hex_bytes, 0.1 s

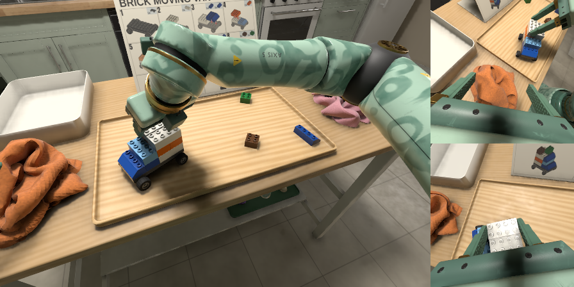R -128 277 337, -41 81 43, 72 0 70, 62. L -364 230 223, 44 78 44, 70 1 -71, 110. Base. Head -21 45. Camera 380, 0 71 71, 100 0 0

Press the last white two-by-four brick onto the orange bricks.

7E37F98238027E17FE904800800800800800800000800800800800800
